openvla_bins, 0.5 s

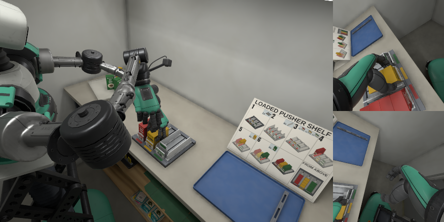R -55 35 679, -9 69 72, 40 69 -60, 51, tips 15 14 124, 24 80 126, 6 80 125, -10 40 66, -22 39 60. L -63 117 964, -28 75 60, -69 -59 41, 51, tips 17 -12 125, 24 -78 125, 7 -78 125, -11 -43 56, -22 -42 50. Base. Camera 772, 6 -80 -60

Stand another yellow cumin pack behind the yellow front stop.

128 128 128 128 128 128 136 128 128 128 128 128 128 128 128 128 128 128 128 128 128 128 130 109 113 128 128 128 154 127 130 128 127 126 128 128 125 128 128 130 133 128 129 133 128 128 128
